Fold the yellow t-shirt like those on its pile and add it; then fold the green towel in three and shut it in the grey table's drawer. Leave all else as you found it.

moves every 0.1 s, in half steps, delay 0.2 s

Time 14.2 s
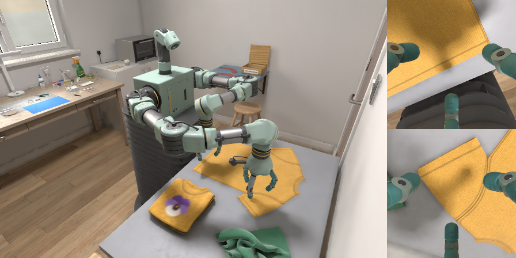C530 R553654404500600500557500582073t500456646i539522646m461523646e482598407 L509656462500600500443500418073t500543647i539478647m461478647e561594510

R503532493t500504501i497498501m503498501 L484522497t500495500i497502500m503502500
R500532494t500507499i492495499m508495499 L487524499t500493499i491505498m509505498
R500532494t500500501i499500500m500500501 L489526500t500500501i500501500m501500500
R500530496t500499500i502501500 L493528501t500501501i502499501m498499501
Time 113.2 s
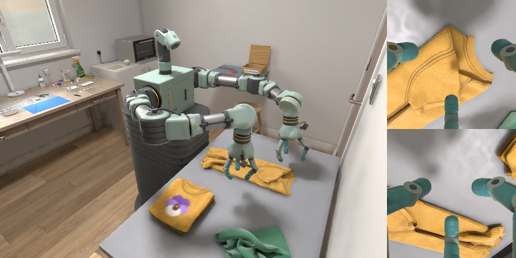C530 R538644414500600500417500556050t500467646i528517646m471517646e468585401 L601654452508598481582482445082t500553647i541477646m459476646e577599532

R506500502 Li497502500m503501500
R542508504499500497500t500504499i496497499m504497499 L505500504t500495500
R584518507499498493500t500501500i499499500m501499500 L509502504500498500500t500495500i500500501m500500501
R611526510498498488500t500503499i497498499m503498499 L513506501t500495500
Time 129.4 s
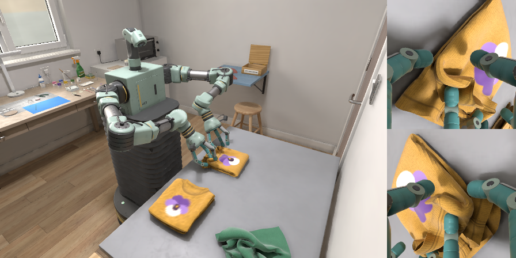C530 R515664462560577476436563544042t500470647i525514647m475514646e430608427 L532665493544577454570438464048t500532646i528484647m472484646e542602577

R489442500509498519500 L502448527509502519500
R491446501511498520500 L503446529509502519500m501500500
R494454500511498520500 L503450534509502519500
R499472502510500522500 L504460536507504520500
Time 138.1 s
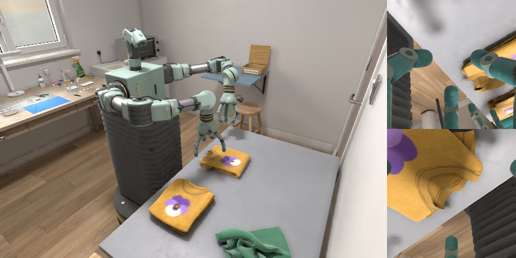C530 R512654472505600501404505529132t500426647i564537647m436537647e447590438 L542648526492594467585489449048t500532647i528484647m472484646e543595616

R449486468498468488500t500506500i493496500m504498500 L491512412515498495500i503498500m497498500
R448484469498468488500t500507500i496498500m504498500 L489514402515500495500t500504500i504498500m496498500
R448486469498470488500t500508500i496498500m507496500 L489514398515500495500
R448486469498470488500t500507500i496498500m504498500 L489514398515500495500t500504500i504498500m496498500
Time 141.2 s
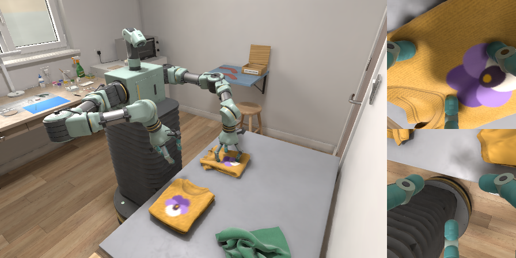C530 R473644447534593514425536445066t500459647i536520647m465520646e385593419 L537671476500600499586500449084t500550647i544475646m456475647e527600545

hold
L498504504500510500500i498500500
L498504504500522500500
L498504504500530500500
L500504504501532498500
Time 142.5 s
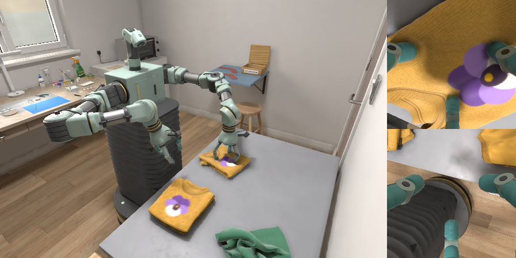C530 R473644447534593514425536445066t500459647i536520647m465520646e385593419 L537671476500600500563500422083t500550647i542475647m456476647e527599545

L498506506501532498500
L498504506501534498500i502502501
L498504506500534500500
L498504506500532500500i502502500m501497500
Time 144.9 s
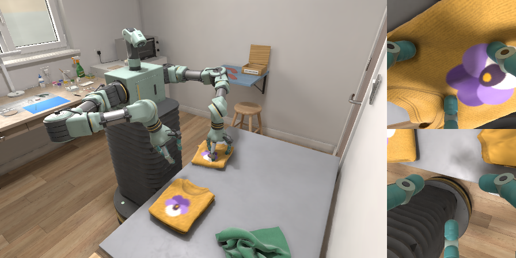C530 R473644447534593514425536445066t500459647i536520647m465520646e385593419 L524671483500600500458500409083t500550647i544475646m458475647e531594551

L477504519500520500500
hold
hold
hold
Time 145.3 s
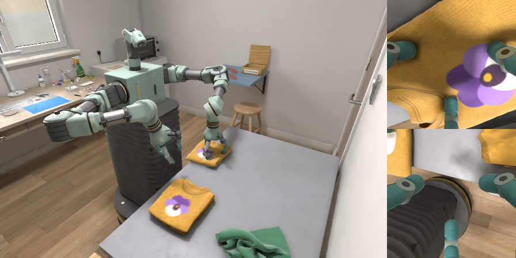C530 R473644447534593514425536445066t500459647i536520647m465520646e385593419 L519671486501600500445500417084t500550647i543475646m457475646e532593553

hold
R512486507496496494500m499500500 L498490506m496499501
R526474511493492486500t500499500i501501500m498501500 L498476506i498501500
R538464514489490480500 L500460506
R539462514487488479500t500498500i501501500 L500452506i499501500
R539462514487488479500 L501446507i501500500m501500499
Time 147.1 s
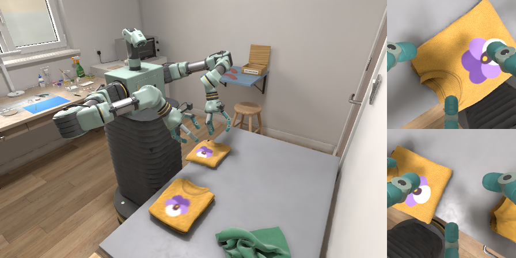C530 R496624453566575506456545423075t500454647i539523647m461523646e395589419 L525641491513591461436478426083t500550647i542475646m457475647e540579581

R540464513487488479500t500498500m498501500 L544426534461508486500
R540464513487488479500t500499500 L546424535462508486500
R540464513489490480500t500499500i501501500 L550422536462506486500t500499500i498501500m501501500
R538464512490490478500t500499500 L554418538462506486500i499500500m501500500
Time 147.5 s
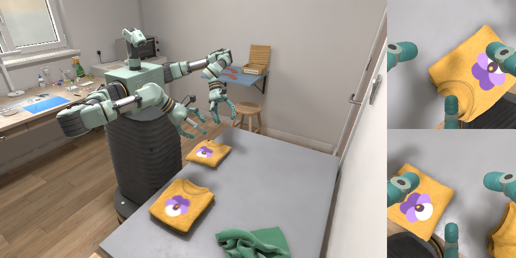C530 R504618455574567507467545417077t500453647i540523647m460523646e398588419 L532628495519578440431467436081t500549647i542476646m458476647e542580598

R536466513489490480500 L552422537462506486500
R525474508493492486500i501500500 L537444526473506491500
L518470514
hold
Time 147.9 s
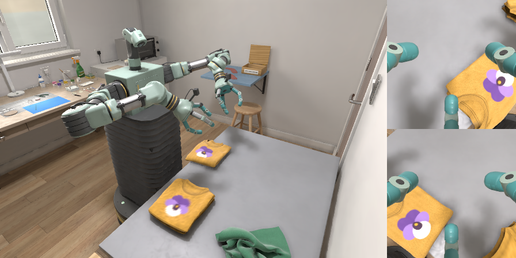C530 R511612457581558507477542412079t500452647i541524647m459524646e401588420 L541614501522561424425460447080t500548647i541476647m458476647e541584615

hold
R497498501
hold
hold
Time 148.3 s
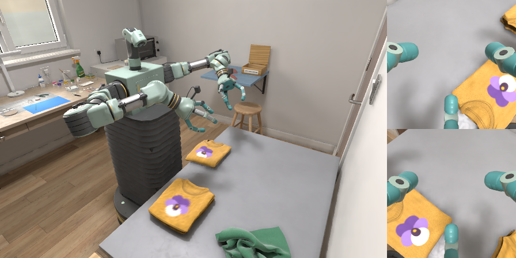C530 R513611457582556508480542411079t500452647i541524647m459524646e402588420 L544611502522556420424459450080t500548647i541476647m459476647e541585619

hold
R497498503
hold
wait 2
B499500500
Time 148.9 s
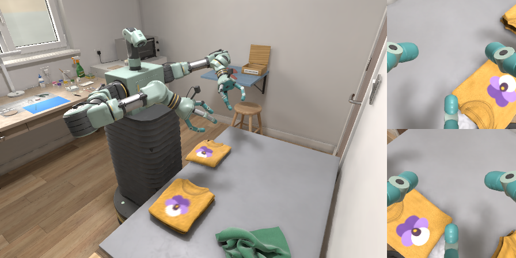C530 R512611457582556508480542411079t500452647i541524647m459524646e402588420 L544611502522556420424459450080t500548647i541476647m459476647e541585619

B492500500
B478500500
B462500501
B449500501
L487490510 B440500501
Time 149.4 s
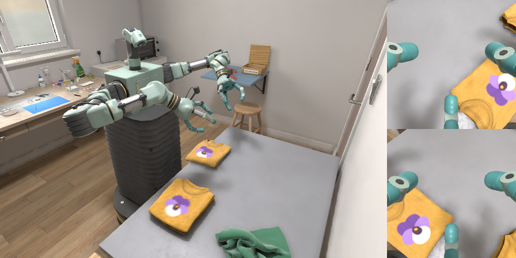C530 R511612458582557508480542411079t500452647i541524647m459524646e399588422 L542612503521556420424458450080t500548647i541476647m459476647e538585621

B438500501
B441500501
R506504496500500500500 B449500501
B461501501
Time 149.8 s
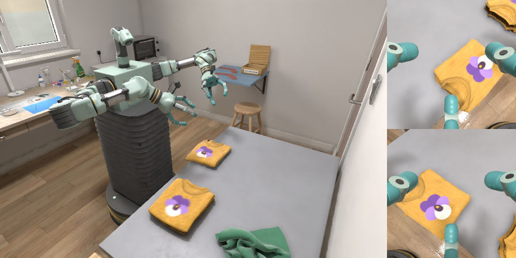C530 R493610471583556508481542411079t500452647i541524647m459524646e381588435 L524610516522556420424459450080t500548647i541476647m459476647e519585634

B477501501
R505500498
hold
hold
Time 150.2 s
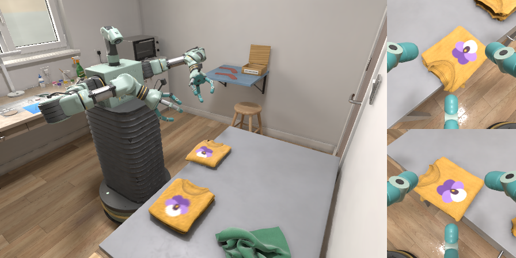C530 R477610482583556508481541411079t500452647i541524647m459524646e368589444 L508610528522556420424459450080t500548647i541476647m459476647e506585643

hold
hold
hold
hold
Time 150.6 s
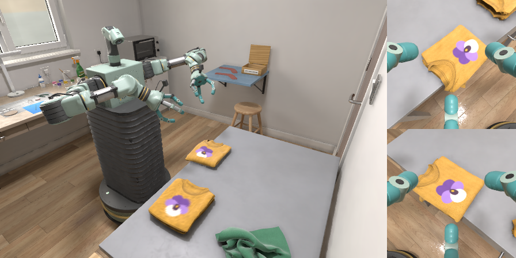C530 R479611481582556509481542411079t500452647i541524647m459524646e368589444 L510611527522556420424458450080t500548647i541476647m459476647e506585644

hold
hold
hold
hold
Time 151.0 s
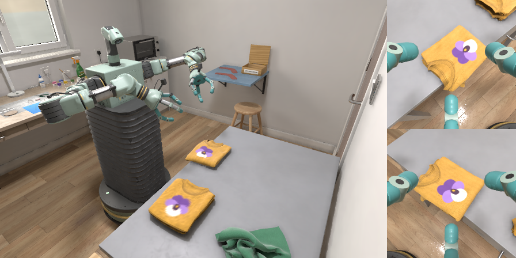C530 R478610482583556508481541411079t500452647i541524647m459524646e368589444 L509610528522556420424459450080t500548647i541476647m459476647e505585644

hold
L497498501
R499502502 L497504501
R499512502e504516500 L497512501e502516496
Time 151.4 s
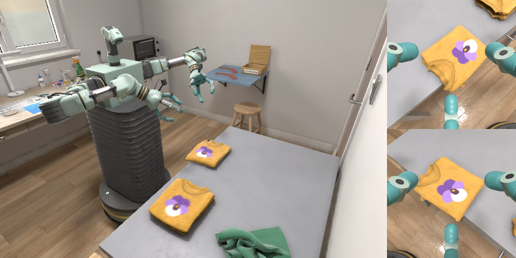C530 R478611482583556508481542411079t500452647i541524647m459524646e368589444 L509611528522556420424459450080t500548647i541476647m459476647e506585644

R499526502e504530500 L497526501e502530496
R497540501e503544499 L499538502e500542496
R497550501e503552499 L499550502e502552496
R497552501e503552499 L499552502e502552496
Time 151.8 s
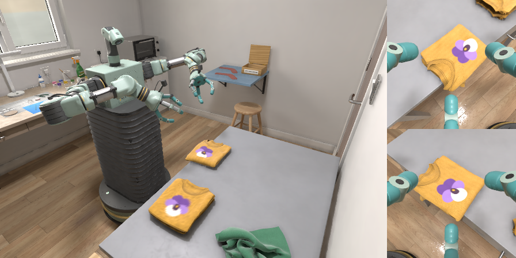C530 R478613482583556508481542411079t500452647i541524647m459524646e368590444 L509613527522556420424458450080t500548647i541476647m459476647e506587644

R499546502e503548499 L497546501e502550496
R499542502e504546502 L497544501e502548496
R499544502e504550502 L497544501e502550496
R497548501e504552502 L497548501e502552496
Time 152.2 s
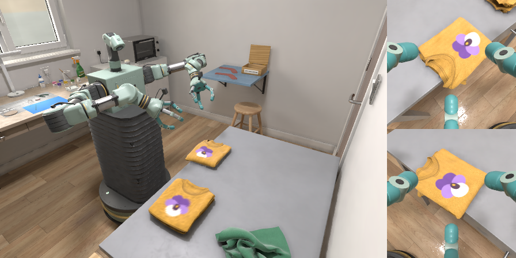C530 R478622482583556508481542411079t500452647i541524647m459524646e368599444 L509622527522556420424459450080t500548647i541476647m459476647e506596644

R497550501e503554499 L499550502e500552496
R497548501e502552501 L499548502e501552498
R499550502e504554502 L497550501e501554498
R499550502e504556502 L497550501e502556496
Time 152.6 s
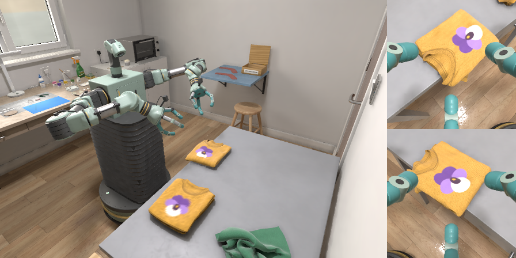C530 R478630482583556508481542411079t500452647i541524647m459524646e368607444 L509630527522556420424459450080t500548647i541476647m459476647e506604644

R499552502e504558500 L497552501e502558496
R497548501e503554499 L499548502e502554496
R497544501e503548499 L499546502e500548496
R497544501e502548501 L497546501e501548498
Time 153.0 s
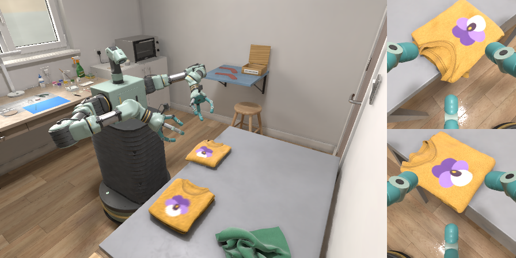C530 R478640482583556508481542411079t500452647i541524647m459524646e368617444 L509639528522556420424458450080t500548647i541476647m459476647e506613644

R499548502e502552501 L497550501e502552496
R499548502e504554502 L497548501e502554496
R499548502e504554500 L499548502e502554496
R497546501e502550501 L499544502e502548496
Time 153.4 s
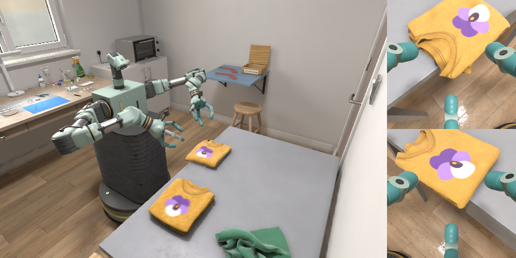C530 R478647482583556508481542411079t500452647i541524647m459524646e368625444 L509647528522556420424459450080t500548647i541476647m459476647e506622644

R497544501e502546501 L497542501e502546496
R497540501e502544501 L497538501e500544496
R499532502e504542502 L497532501e500542496
R499520502e504530502 L500520500e499530497
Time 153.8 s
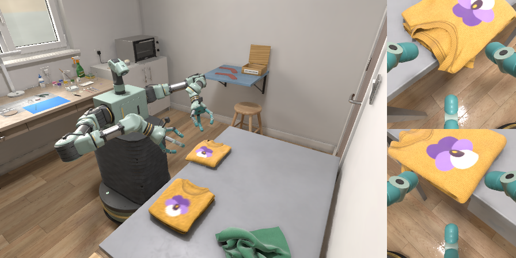C530 R478656482583556508481542411079t500452647i541524647m459524646e368633444 L509656528522556420424459450080t500548647i541476647m459476647e506630644

hold
hold
L497498501
hold
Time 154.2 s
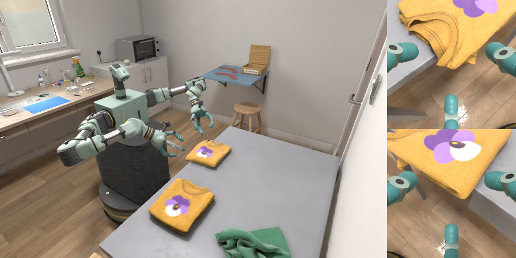C530 R478661482583556508481542411079t500452647i541524647m459524646e368639444 L509661527522556420424458450080t500548647i541476647m459476647e505636644

hold
hold
R499510502t500497500i503502500m497502500 L496514500t500503500i503498500m497499500
R499522502t500496500i504502500m496502500 L493528497t500504500i504498500m496498500
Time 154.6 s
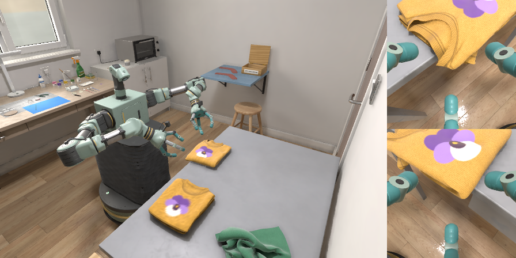C530 R478661482583556508481542411079t500452647i541524647m459524646e368639444 L509661527522556420424459450080t500548647i541476647m459476647e506635644

R499530502t500494500i505503500m495503500 L491540496t500505500i505497500m495497500
R502532501t500497500i503502500 L490540494m497498500
R502528501500502500500t500495500i505503500m495503500 L490536492t500505500i505497500m495498500
R501526503 L489530491500502500500m497498500
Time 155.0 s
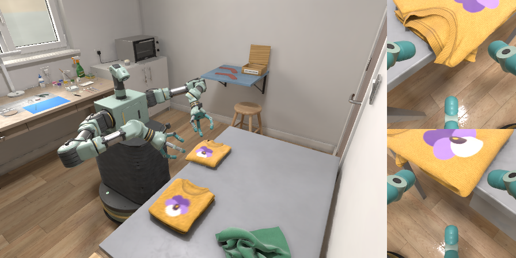C530 R478664482583556508481542411087t500448647i545526647m455526646e368640444 L508665527522556420424458450087t500552647i544474647m455474647e506638643

R503520503t500494500i505503500m495503500 L489524489t500506500i505497500m495497500
R505516504 L489518489
R507512503 L492512488
R510508502 L495508485
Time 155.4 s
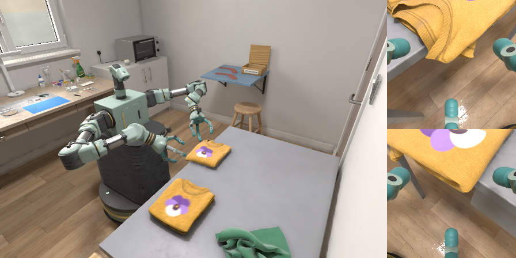C530 R479669482583556508480542411098t500443647i549528647m450529646e369643444 L507671525521556420424458450098t500557647i549471647m451472647e507641641

R515506500 L497504481
R520506500 L501504477
R527506498 L505502472
R530506500 L511502470
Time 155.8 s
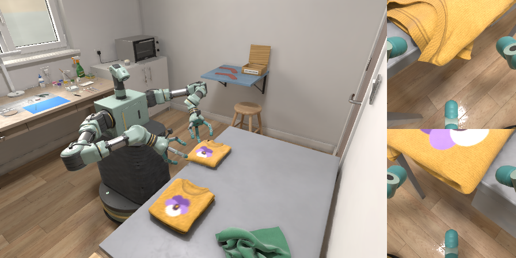C530 R481671483583556508480542411103t500440647i551530647m448530646e371644444 L506673523521556420424458450103t500560647i551470647m449470647e508642639

R536504498 L513500464
R538502498 L515500463
R540500497 L515498459
R540498497 L517498459
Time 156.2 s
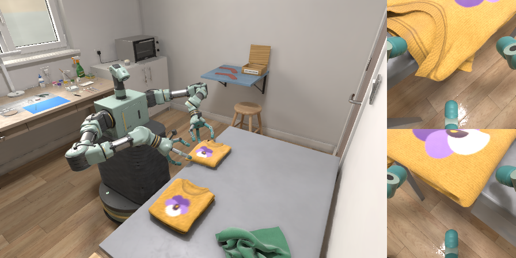C530 R486673482582556508480542411103t500440647i551530647m448530646e375645445 L508674517521556420424458450103t500560647i551470647m449470647e508643633

R529498497 L512498470
hold
hold
hold
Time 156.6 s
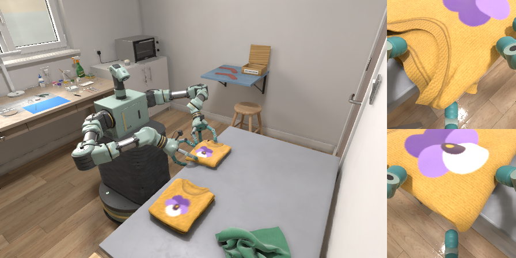C530 R493673481582556508480542411103t500440647i551530647m448530646e381645446 L511674510521556420424458450103t500560647i551470647m449470647e509643627

hold
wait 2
R498498499
hold
hold
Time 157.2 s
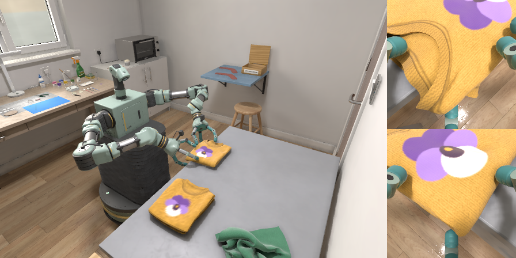C530 R493673481583556508480542411103t500440647i551530647m448530646e381646446 L511674510521556420424458450103t500560647i551470647m449470647e509643627

hold
R499496502 L497496501
R499494502t500507500i497498500m504498500 L499494502t500493500i496502500m503502500
R499492502i496498500m505497500 L499492502m504502500
R500492500t500510500i493496500m508495500 L500490500t500490500i493504500m507504500
R500492500t500508500i490494500m510494500 Lt500492500i490506500m510506500
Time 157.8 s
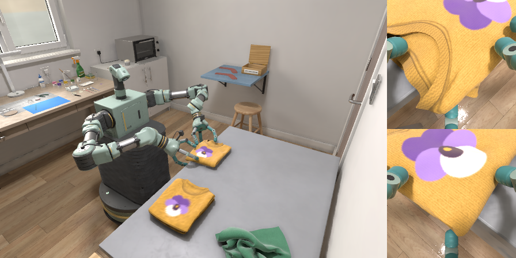C530 R493673481583556508480542411101t500442647i551529647m449529646e381646446 L511674510521556420424458450101t500558647i551471647m449470647e509643627

R500492500t500506500i490494500m507496500 L498492499t500494500i490506500m510506500
Rt500504500i490494500m511494500 L500494500t500496500i490506500m510506500
R499492502t500510500i496498500m504498500 L499492502t500490500i496503500m505503500
Rt500505500i495498500m504498500 L499494502t500495500i496503500m504503500
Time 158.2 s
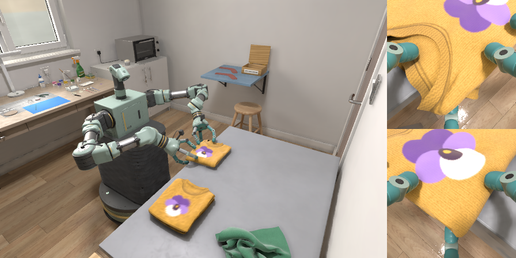C530 R493672481583556508480542411077t500453647i540523647m460523646e381645446 L511673510521556420424458450076t500547647i539477647m460477647e509642627

Rt500505500i496498500m504498500 Lt500495500i496502500m504502500
Rt500502499i495497499m504497499 Lt500498499i495502499m505503499
Rt500510498i488493497m513493497 Lt500490498i488507497m513507497
Rt500505500i496497500m504498500 Lt500495500i496502500m504502500
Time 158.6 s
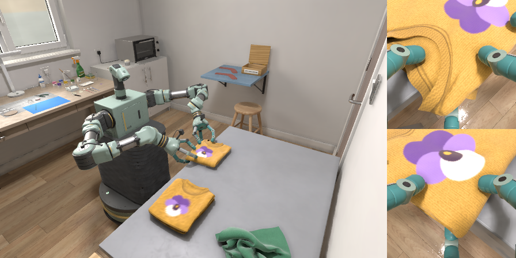C530 R493671481583556508480542411064t500460647i534520647m466520646e382645446 L511672510521556420424458450063t500540647i534480647m466480647e509642627

Rt500504501i497498501m502499501 L500496500t500496501i497502501m503502501
Rt500503501i499499501m501499502 Lt500497501i499501501m501500501
R498496499t500511500i492495500m509495500 Lt500489500i492505500m508505500
Rt500509497i488493496m511493496 L497496501t500491497i489506496m512507496
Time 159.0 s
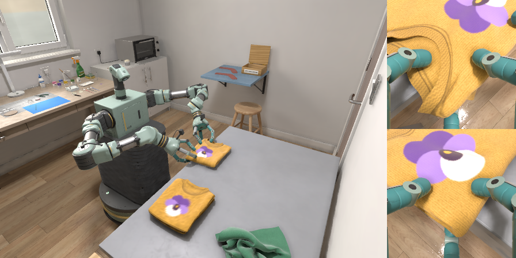C530 R493671481583556508480542411050t500467647i528516647m471517646e382645446 L511672510521556420424458450049t500534647i528484646m472484646e509642627

Rt500519493i476486489m523486489 Lt500482493i477513489m524514489
R499496502t500524488i470483481m529483482 Lt500476488i470517482m530517481
Rt500519491i478487486m522488487 Lt500481491i478513487m522513486
Rt500514493i483492490m519491489 Lt500486494i482508490m518509490
